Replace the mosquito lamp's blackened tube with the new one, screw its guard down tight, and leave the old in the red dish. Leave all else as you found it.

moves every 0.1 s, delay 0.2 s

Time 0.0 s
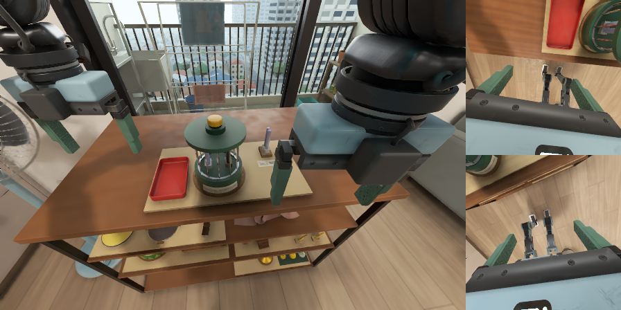C542 R531549284499600501600501499110e607508277 L442549310500600501600500500110e380511266

hold
R500498500e499504503 L500498500e499502502
R500492500e497509509 L500492500e500507507
R500485500501500500500e495509512 L500485500501500500500e500507509
R500479500e494504511 L500479500e502502509
R500474499e493499509 L500473499e504496508
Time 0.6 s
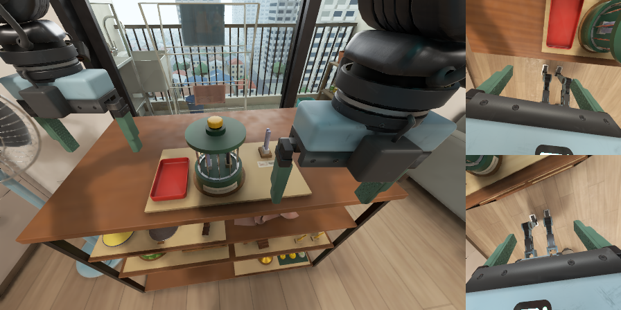C542 R531549285499600501600501499110e606513281 L442548311501600501600499500110e380516269

R500475499e493494506 L500474499e504492506
R500477500501500500500e494490503 L500476499e504489503
R499480500e496490501 L500479500501500501500e503488502
R499481499e496489500 L500481500e503488501
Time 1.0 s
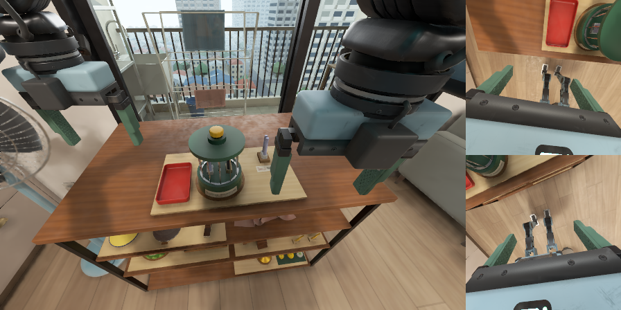C542 R531547288499600502600501499110e603520287 L442546314501600502600499500110e382523275

R500482500e497488499 L500482500e502487499
R500483500e498489498 L500484500e501488499
R500480499e497487497 L500480499e503486498
R500478499e497485496 L500478499e504483497
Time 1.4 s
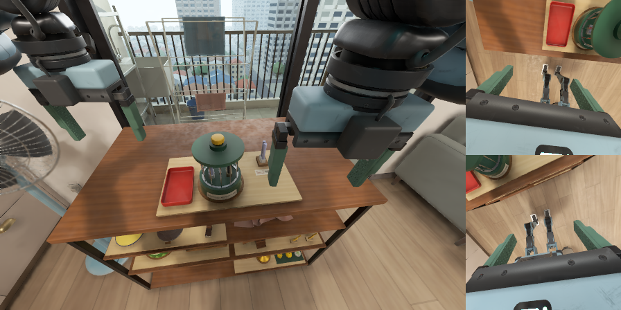C542 R531548292499600502600501499110e601525290 L442547318500600503600500499110e383526279

R500481500e497487495 L500481500e504484496
R500482500e497488494 L500482500500500500500e505485496
R500481501e496488492 L500481501e505485495
R500487501e497491491 L500488501499500500500e505486493
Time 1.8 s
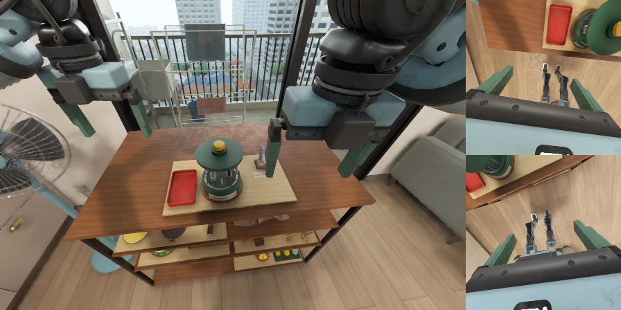C542 R531550299499600502600501499110e600530295 L442549325500600503600500500110e385530285

R500495502499500500500e499495491 L500496502e504489493
R500501502498500500500 L500502503499500500500
L500505502
R500501501
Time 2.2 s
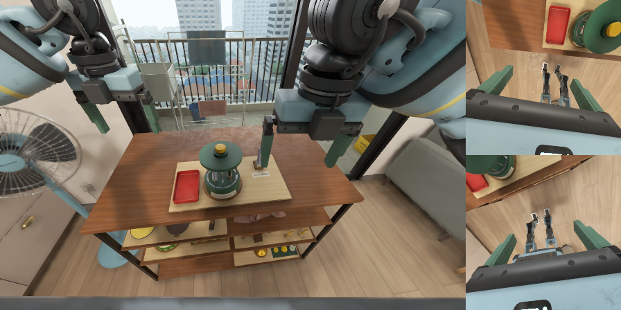C542 R531556307499600501600501499110e599536300 L442555334501600501600499500110e387534290

L500495499
hold
L500498499500500500500 B501499501
B509495504
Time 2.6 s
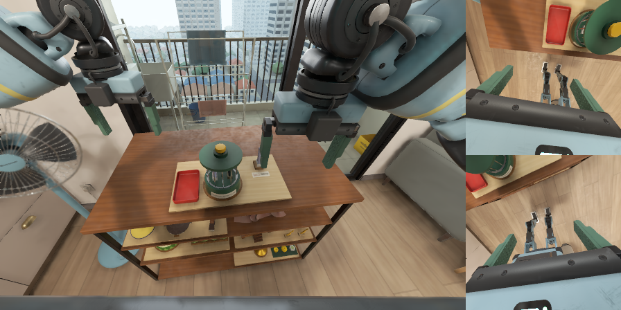C542 R531555307499600500600501499110e599536300 L442555333500600501600500500110e387534290

B521489510
B534482517
B544477522
B549474524
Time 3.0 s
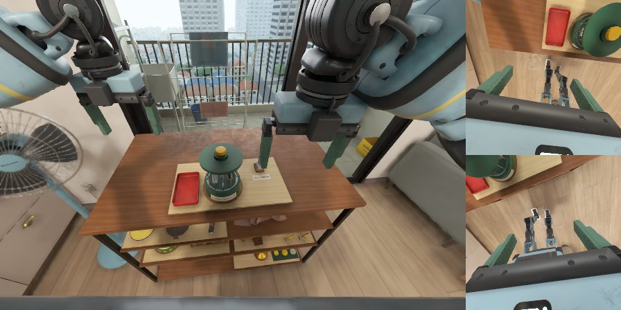C542 R531555307500600501600500499110e600536301 L443555333501600501600499500110e387534291

B547475523
B540479520
B530485515
B516492509
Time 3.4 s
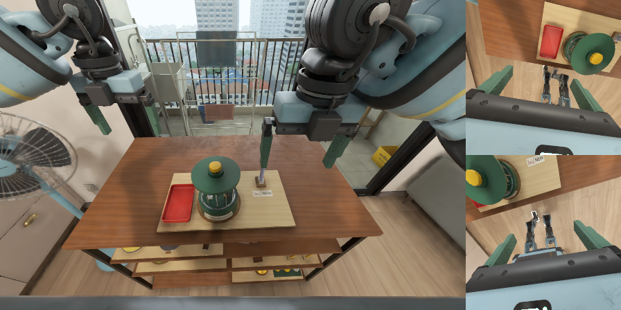C542 R531556307499600500600501499110e599536299 L442555333500600501600500500110e386534289

hold
hold
hold
hold
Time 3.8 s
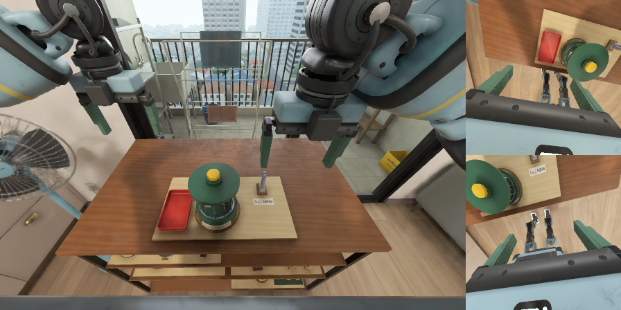C542 R531555307499600500600501499110e599536300 L442555333500600501600500500110e387534290

hold
hold
hold
hold
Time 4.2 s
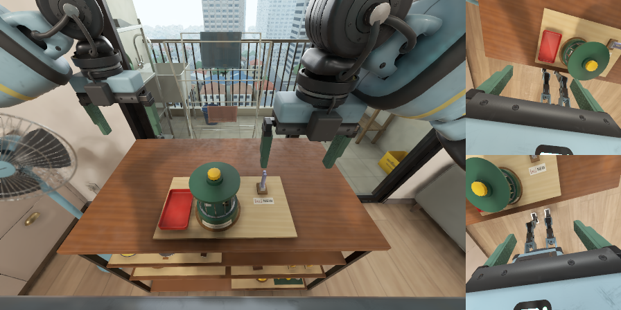C542 R531555307499600500600501499110e599536299 L442555333500600501600500500110e387534290

R494504503500518500460e503482495 L492512502506500500460e487500489
R487508508500537500460e503462490 L484525506511500500460e474500477
R482509510500549500460e498454488 L475535507516500500460e466506469
R480511511500555500463e490466494 L470540508520500500460e464517464
